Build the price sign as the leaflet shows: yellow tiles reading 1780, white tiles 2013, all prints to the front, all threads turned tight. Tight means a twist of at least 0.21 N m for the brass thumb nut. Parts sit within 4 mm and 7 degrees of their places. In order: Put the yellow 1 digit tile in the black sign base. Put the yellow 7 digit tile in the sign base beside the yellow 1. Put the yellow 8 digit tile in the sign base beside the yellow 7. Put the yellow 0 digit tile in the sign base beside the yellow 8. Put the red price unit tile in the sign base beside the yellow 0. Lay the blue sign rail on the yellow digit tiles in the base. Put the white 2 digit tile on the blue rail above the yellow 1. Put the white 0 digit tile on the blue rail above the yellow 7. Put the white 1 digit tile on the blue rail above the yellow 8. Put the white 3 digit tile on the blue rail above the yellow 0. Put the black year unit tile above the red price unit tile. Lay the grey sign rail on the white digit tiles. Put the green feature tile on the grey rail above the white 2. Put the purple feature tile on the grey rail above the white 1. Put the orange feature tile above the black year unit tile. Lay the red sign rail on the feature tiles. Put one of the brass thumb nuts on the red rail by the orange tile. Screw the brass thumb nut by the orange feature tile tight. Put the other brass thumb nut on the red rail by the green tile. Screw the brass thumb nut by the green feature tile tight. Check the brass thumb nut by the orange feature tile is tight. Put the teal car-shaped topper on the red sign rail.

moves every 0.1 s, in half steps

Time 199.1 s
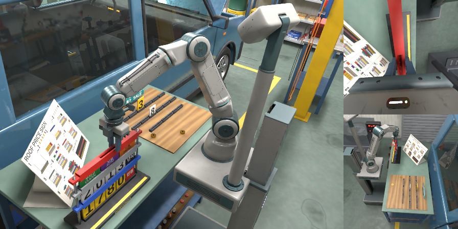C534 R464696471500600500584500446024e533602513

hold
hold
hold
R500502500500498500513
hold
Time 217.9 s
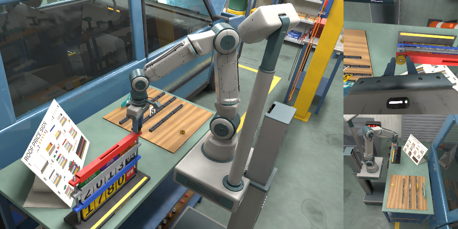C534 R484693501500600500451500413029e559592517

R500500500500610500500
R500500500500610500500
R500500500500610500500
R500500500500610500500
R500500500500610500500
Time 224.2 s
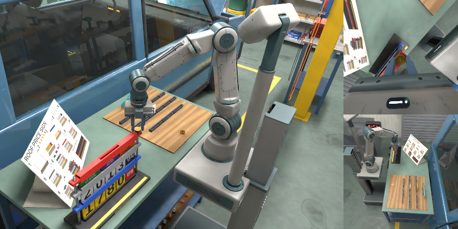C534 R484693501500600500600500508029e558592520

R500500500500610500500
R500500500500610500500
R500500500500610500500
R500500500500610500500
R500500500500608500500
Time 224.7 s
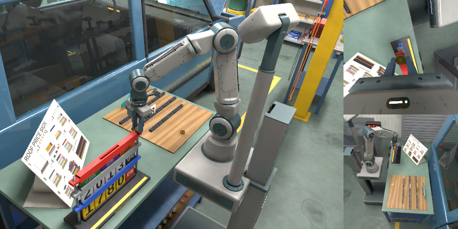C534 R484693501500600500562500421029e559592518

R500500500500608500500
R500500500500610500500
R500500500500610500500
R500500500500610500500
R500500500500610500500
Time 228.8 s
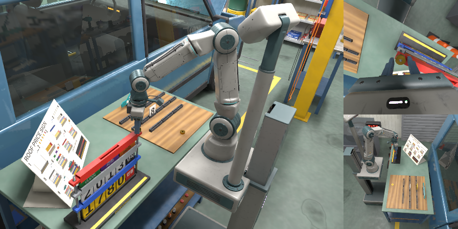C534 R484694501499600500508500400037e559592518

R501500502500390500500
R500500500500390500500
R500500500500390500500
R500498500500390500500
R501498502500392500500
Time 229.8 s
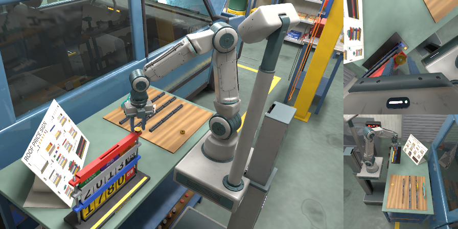C534 R484694501500600500589500546037e558592520

R498500501500390500500
R499500503500390500500
R500500500500398500500
R502500499500434500500
hold
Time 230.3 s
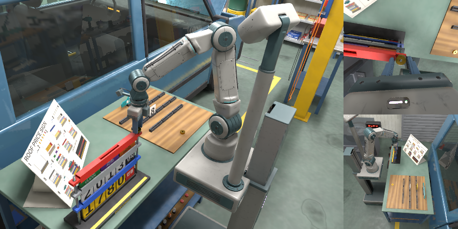C534 R484694501500600500531500595037e558593524

hold
R500498500500500500463
hold
hold
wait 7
R500498500500544500500
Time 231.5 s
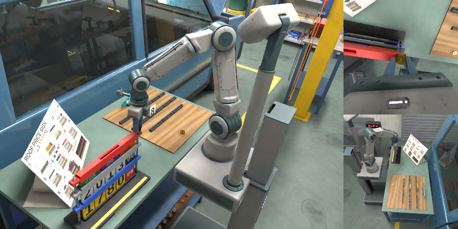C534 R484694501500600500530500595029e558593524

R500498500500588500500
R500498500500608500500
R500498500501610502500
R500498500501610502500
R500498500500610500500
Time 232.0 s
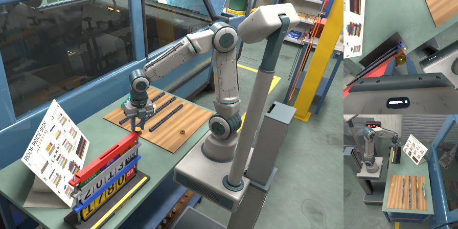C534 R484694501499600501593500537029e558592520

R500498500498610501500
R500498500500610500500
R500498500500610500500
R500498500500610500500
R500498500500608500500
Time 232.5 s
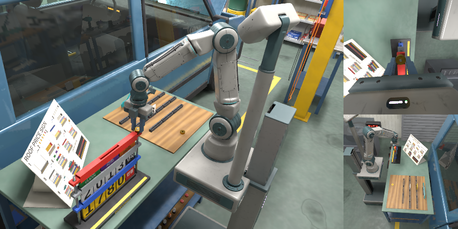C534 R484694501500600500582500443029e559592519

R500498500500608500500
R500498500500610500500
R500498500500610500500
R500498500500610500500
R500498500500610500500
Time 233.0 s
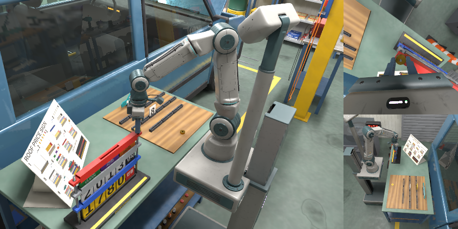C534 R484694501500600500498500400029e559592517

R500498500500610500500
R500498500500610500500
R500498500500610500500
R500498500500610500500
R500498500502610499500
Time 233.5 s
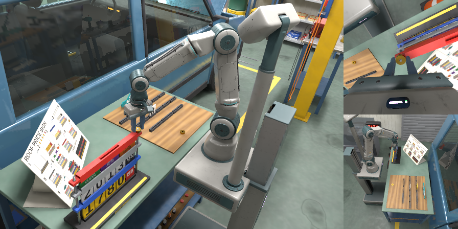C534 R484694501499600500422499438029e559592516

R500498500502610499500
R500498500500610500500
R500498500500610500500
R500498500500608500500
R500498500500608500500
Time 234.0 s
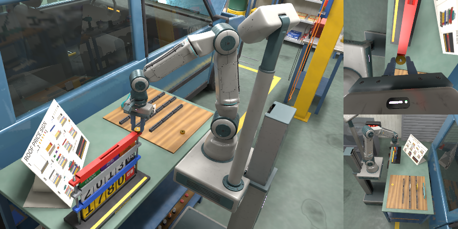C534 R484694501500600500408500540029e559592515

R500498500500610500500
R500498500500604500500
R500498500500566500500
R500498500500526500500
hold
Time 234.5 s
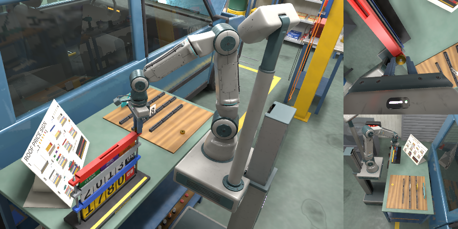C534 R484694501500600500454500589029e559592515

hold
R500498500500500500510
R500498500500500500508
hold
hold
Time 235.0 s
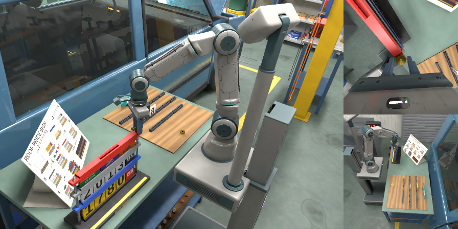C534 R484693501500600500455500589037e559592515

R500500500500492500500
R500500500500456500500
R500500500500416500500
R500500500500396500500
R501500502500392500500
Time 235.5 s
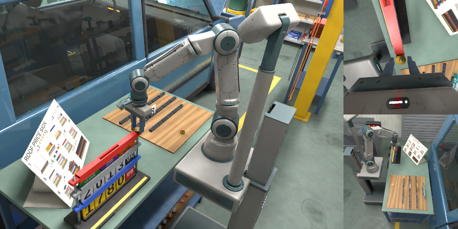C534 R484693501500600500418499557037e559592515

R500500500500390500500
R500500500500390500500
R500500500500390500500
R500500500500390500500e499500510
R501500502500390500500
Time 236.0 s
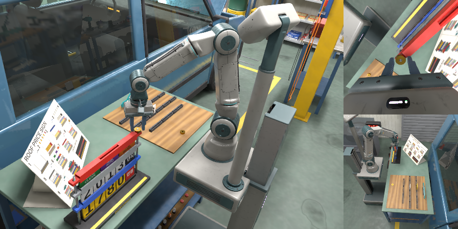C534 R484693501499600500407499463037e559592516

R501500502500392500500
R500500500500390500500
R500498500500390500500
R500500500501390497500
R500500500502392499500
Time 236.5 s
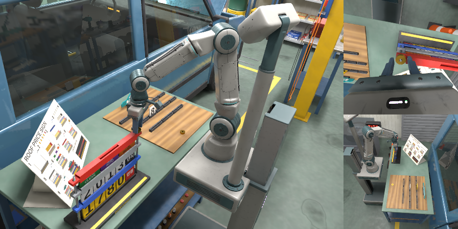C534 R484693501499600500479500402037e559592517

R499500498500390500500
R500498500500390500500
R501498502500390500500
R500500500500392500500
R500500500500392500500
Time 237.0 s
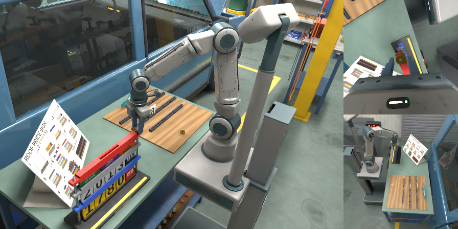C534 R484693501499600500569501428037e559592518

R500500500500398500500
R500500500500434500500
R500500500500474500500
hold
R501500502500500500463
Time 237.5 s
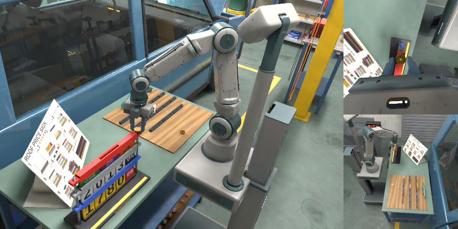C534 R484693501499600500595501469037e559592519

hold
hold
hold
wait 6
R501500502500546500500
R501502502500590500500
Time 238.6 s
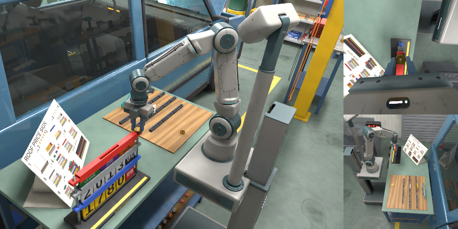C534 R484693501499600500587501450029e559592519

R501502502500612500500
R501502502500616500500
R501502502500616500500
R501502502500616500500
R501502502500616500500
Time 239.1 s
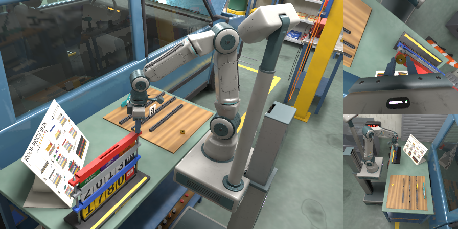C534 R484693501499600500503500400029e559592517

R503502501500614500500
R503502501500614500500
R503502501499614498500
R501502502499616498500
R501502502500616500500
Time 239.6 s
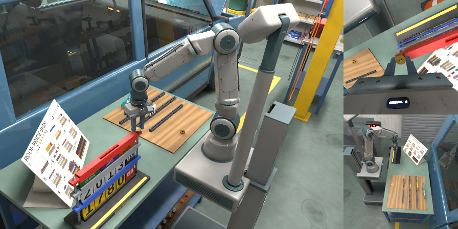C534 R484694501499600500416500446029e559592516

R501502502500616500500
R500502500500614500500
R500502500500614500500
R500502500500614500500
R500502500500616500500
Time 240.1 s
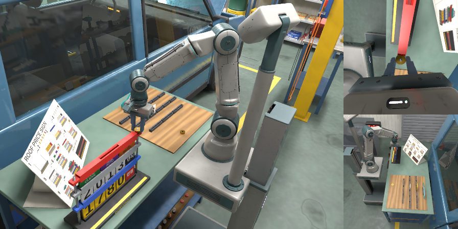C534 R484694501499600500410499544029e559592515

R500502500500608500500
R500502500500570500500
hold
hold
R500500500500500500500
R500500500500500500511
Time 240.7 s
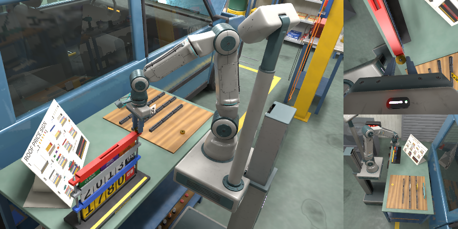C534 R484694501500600500435500576029e559592515

hold
hold
hold
R501498502
R503478505
R510460513500496500500
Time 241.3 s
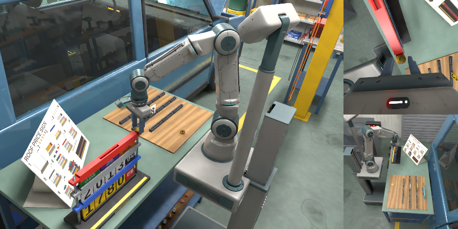C534 R484692502500600500435500576040e560592515

R529466539500476500503
R549488567500452500500
R559516584500432500500
R559538588500418500500
R556552588500410500500
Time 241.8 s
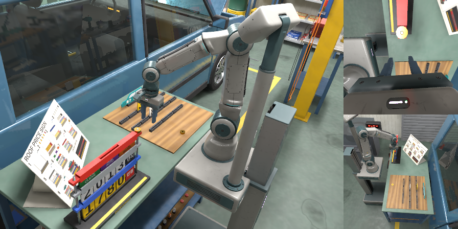C534 R496692518499600500409499540043e572590513

R555556586502406499500
R557558585502404499500
R557560585502402499500
R554560584500400500500
R554560584500398500500
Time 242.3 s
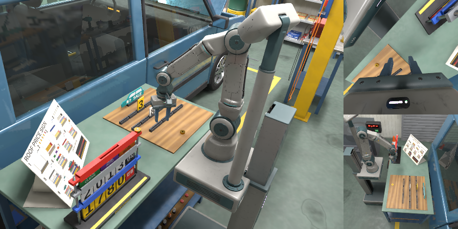C534 R510707540499600500410499457043e572590516

R554560584502398499500
R554562584502400499500
R553562582502404499500
R553564582500406500500
R553564582500410500500e464520578
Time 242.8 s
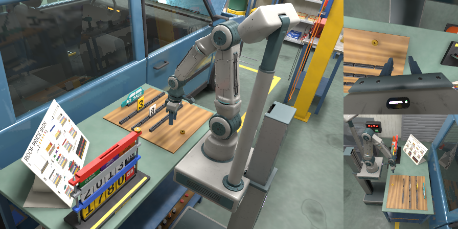C534 R523721559499600500467500406043e562592528

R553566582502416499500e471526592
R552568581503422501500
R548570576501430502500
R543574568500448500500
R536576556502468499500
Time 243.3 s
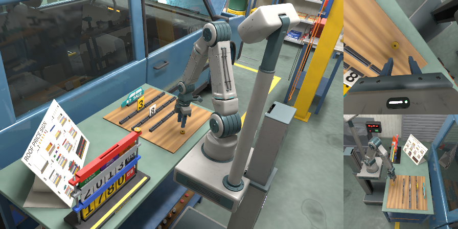C534 R538741581499600500538500407043e558602554

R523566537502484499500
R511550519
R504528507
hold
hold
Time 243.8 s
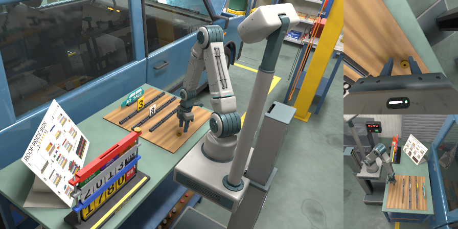C534 R541752587500600500544500410043e554609566

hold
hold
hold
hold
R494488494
